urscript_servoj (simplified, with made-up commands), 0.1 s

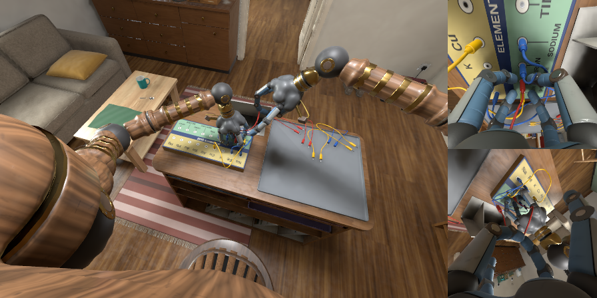R joints 37 83 -90 105 98 -60 -26, 656 55 278, -1 57 -82, -1 82 57, 0, tips 0 -7 166, 115 0 177, 0 8 167, -115 0 177. L joints 51 55 -89 104 63 -87 -84, 646 139 61, 2 -24 -97, 71 69 -15, 38, tips 0 27 177, 28 0 177, 0 -30 178, -30 0 178. Torso joints 378. Base. Camera 105 22 810, 52 17 -83, 31 -95 0
right: servoj([0.6431, 1.4537, -1.5675, 1.8355, 1.7090, -1.0445, -0.4554])
right: rq_move(255)
right: set_thumb([0.000, -0.007, 0.166])
right: set_index([0.115, 0.000, 0.177])
right: set_middle([0.000, 0.008, 0.167])
right: set_ring([-0.115, 0.000, 0.177])
left: servoj([0.8912, 0.9571, -1.5548, 1.8137, 1.1072, -1.5171, -1.4745])
left: rq_move(206)
left: set_thumb([0.000, 0.027, 0.177])
left: set_index([0.028, 0.000, 0.177])
left: set_middle([0.000, -0.030, 0.178])
left: set_ring([-0.030, 0.000, 0.178])
set_torso([0.378])
set_base([0.000, 0.000, 0.0000])

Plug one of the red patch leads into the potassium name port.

right: servoj([0.6424, 1.4534, -1.5677, 1.8339, 1.7092, -1.0446, -0.4562])
right: rq_move(254)
right: set_thumb([0.000, 0.001, 0.159])
right: set_middle([0.000, -0.004, 0.158])
right: set_ring([-0.115, 0.000, 0.176])
left: servoj([0.8916, 0.9562, -1.5554, 1.8101, 1.1075, -1.5158, -1.4773])
left: rq_move(177)
left: set_thumb([0.000, 0.043, 0.180])
left: set_index([0.039, 0.000, 0.180])
left: set_middle([0.000, -0.038, 0.180])
left: set_ring([-0.036, 0.000, 0.179])
set_base([0.000, 0.000, -0.0002])
